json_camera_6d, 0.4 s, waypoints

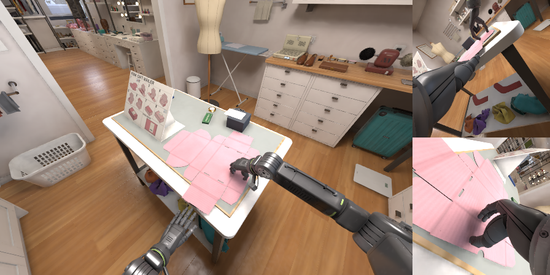R 147 167 671, 11 63 77, -74 -46 49, 43, tips 13 12 104, 20 67 105, 5 68 105, -8 34 56, -18 33 50. L -84 361 552, 16 48 86, -43 82 -38, 24, tips 46 -87 62, 22 -120 83, 3 -129 86, -15 -122 82, -33 -102 74. Base. Head 0 43. Camera 1402, 0 -74 -68
{"right": {"position": [0.147, 0.167, 0.671], "rotation": [-0.665, 0.620, -0.416, -0.738, -0.464, 0.489], "gripper": 0.043, "thumb": [0.013, 0.012, 0.104], "index": [0.020, 0.067, 0.105], "middle": [0.005, 0.068, 0.105], "ring": [-0.008, 0.034, 0.056], "little": [-0.018, 0.033, 0.050]}, "left": {"position": [-0.084, 0.361, 0.552], "rotation": [0.887, 0.310, -0.342, -0.432, 0.818, -0.379], "gripper": 0.024, "thumb": [0.046, -0.087, 0.062], "index": [0.022, -0.120, 0.083], "middle": [0.003, -0.129, 0.086], "ring": [-0.015, -0.122, 0.082], "little": [-0.033, -0.102, 0.074]}, "base": [0.000, 0.000, 0.000], "head": [0.000, 0.743]}

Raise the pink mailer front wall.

{"right": {"position": [0.147, 0.169, 0.673], "rotation": [-0.663, 0.621, -0.418, -0.739, -0.456, 0.496], "gripper": 0.044, "thumb": [0.013, 0.012, 0.104], "index": [0.021, 0.068, 0.106], "middle": [0.005, 0.067, 0.105], "ring": [-0.008, 0.034, 0.056], "little": [-0.018, 0.033, 0.050]}, "left": {"position": [-0.067, 0.340, 0.569], "rotation": [0.888, 0.312, -0.339, -0.434, 0.812, -0.390], "gripper": 0.025, "thumb": [0.046, -0.087, 0.062], "index": [0.022, -0.121, 0.082], "middle": [0.003, -0.129, 0.086], "ring": [-0.015, -0.122, 0.082], "little": [-0.033, -0.103, 0.072]}, "base": [0.000, 0.000, 0.000], "head": [0.000, 0.743]}
